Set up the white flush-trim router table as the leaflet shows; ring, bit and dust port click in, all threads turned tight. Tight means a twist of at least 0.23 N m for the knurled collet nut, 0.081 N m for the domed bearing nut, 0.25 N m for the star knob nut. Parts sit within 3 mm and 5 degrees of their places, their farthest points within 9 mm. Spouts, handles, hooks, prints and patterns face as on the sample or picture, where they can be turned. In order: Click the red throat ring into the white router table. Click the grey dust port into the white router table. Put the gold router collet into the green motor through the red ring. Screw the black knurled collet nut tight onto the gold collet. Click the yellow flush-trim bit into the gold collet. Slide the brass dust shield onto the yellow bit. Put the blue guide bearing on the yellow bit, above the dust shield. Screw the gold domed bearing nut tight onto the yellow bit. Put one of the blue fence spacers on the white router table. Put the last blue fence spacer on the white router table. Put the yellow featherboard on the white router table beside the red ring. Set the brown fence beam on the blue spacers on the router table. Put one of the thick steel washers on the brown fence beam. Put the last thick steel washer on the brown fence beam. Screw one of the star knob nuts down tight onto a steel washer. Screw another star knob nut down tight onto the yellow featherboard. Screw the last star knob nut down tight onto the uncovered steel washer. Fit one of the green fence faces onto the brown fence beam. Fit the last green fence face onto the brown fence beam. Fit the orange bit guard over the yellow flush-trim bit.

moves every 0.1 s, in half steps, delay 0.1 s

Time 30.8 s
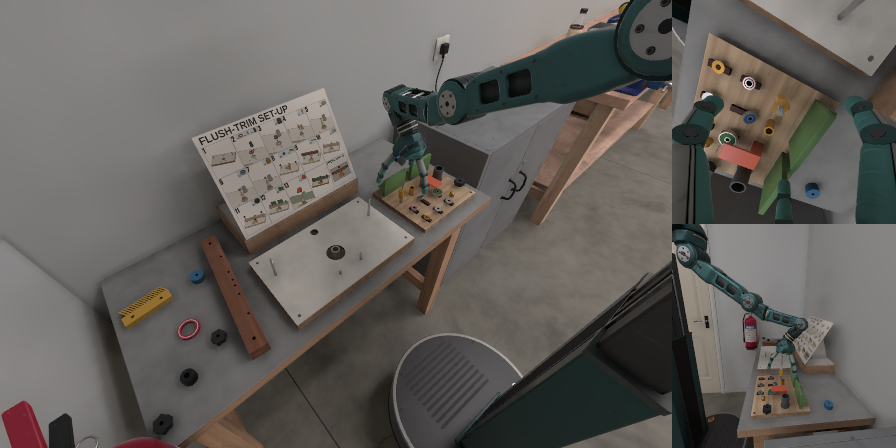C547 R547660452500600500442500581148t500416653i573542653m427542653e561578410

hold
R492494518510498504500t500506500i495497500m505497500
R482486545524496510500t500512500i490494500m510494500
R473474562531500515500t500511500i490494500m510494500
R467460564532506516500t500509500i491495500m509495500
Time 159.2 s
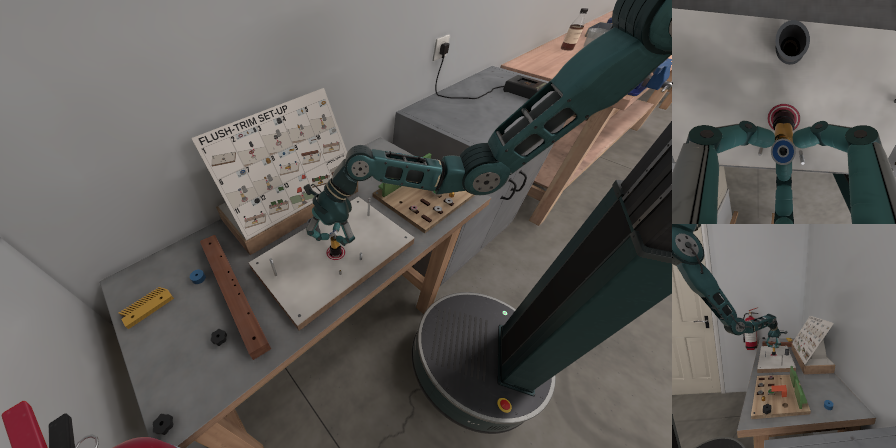C547 R489663392500600500597500523025t500479636i518510636m482510636e572608390

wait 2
R501500498
R503498497
R503496497
R501496498
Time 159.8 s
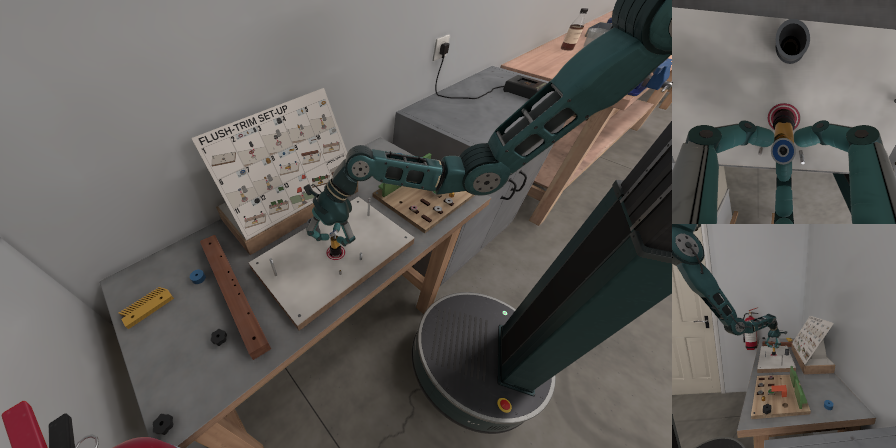C547 R489662392500600500597500523026t500479636i518511636m481511636e572608389

R500496500
hold
R500498500
hold
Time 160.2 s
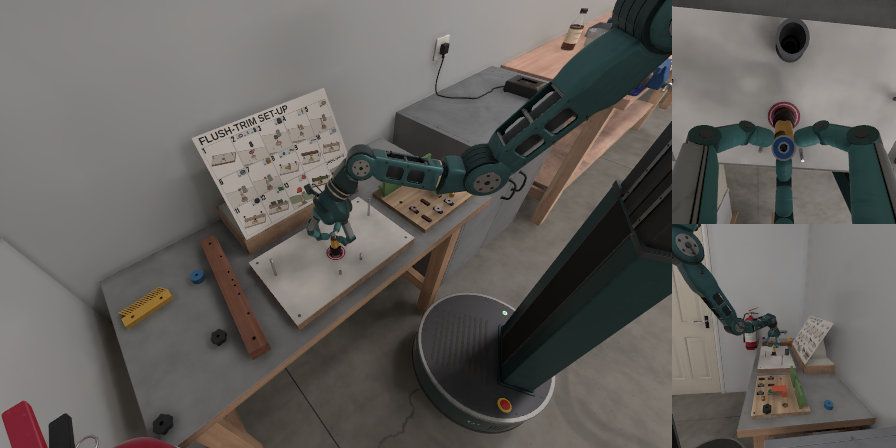C547 R489662392500600500597500523026t500479636i518511636m481511636e572608389

hold
hold
R501498498500502500500
R501496498500504500500
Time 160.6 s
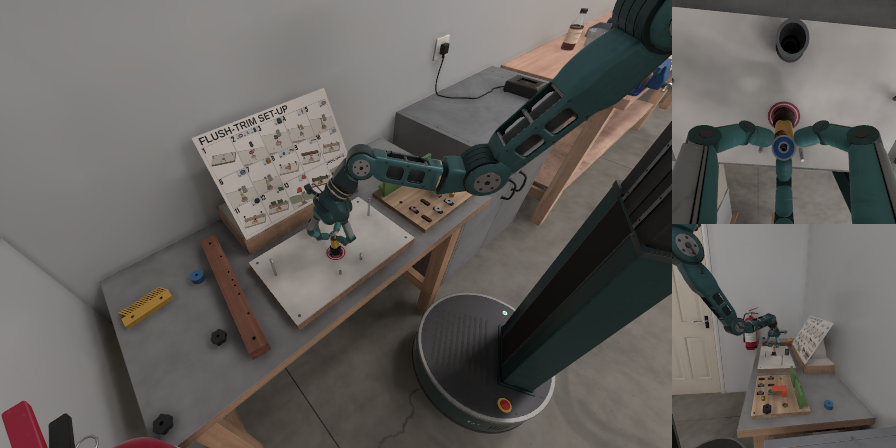C547 R489662392500600500597500523026t500479636i518511636m481511636e572608389

R501496498500506500500
R501498498
hold
hold
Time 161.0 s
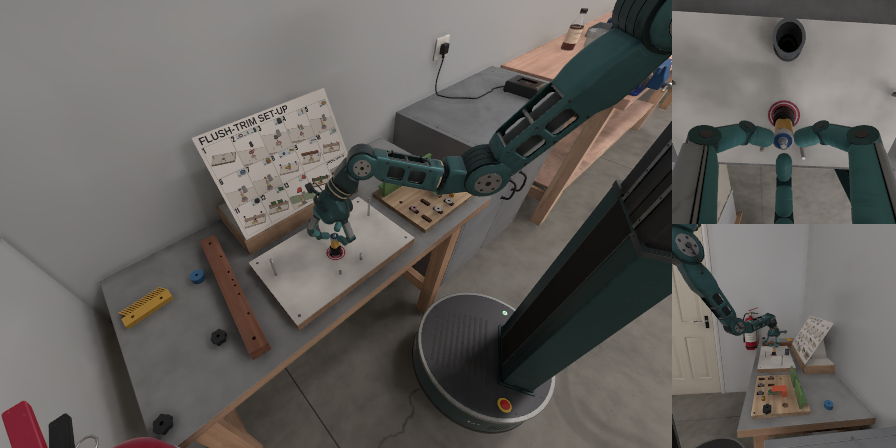C547 R490661391500600500598500520026t500479636i518511636m481511636e573609389

hold
Rt500497503i502501503m498501503
Rt500487510i514508512m487508512
Rt500464517i533519518m467519518
Rt500446513i546527513m454527513
Rt500454505i541523504m459523504
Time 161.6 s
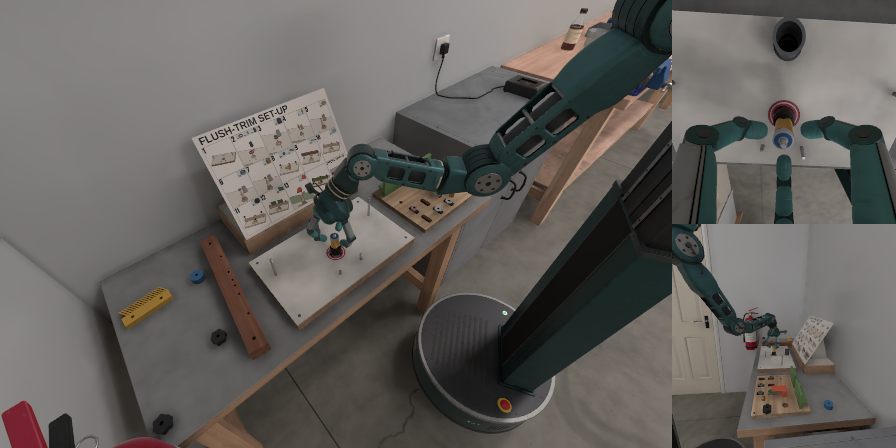C547 R490661391500600500598500520096t500444654i549528654m451528655e573609389

Rt500474499
Rt500490499
Rt500496499
hold
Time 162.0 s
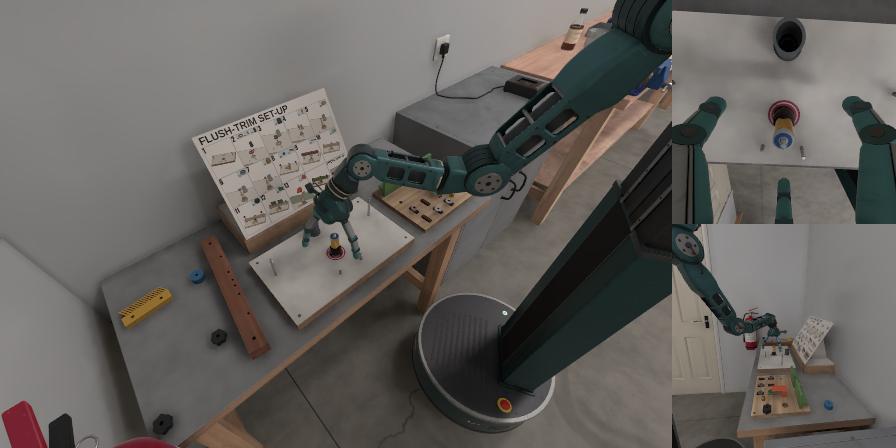C547 R490661391500600500598500520148t500416653i573542653m428542653e573609389

hold
R500486500t500509500i496497500m504497500
R502470501t500513500i491495500m509495500
R506454505t500512500i490494500m510494500
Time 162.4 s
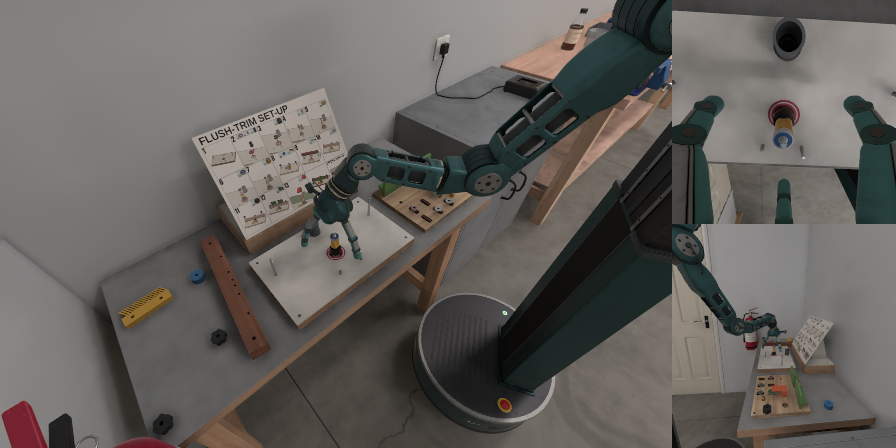C547 R490658392499600500598501520139t500424653i568539653m432539653e573609389

R515450510t500508499i491495499m509495499
R533456520500498500500t500505500i491495500m509495500
R552470531t500504500i490495500m509495500
R568484541500496497500t500505500i490494500m510494500
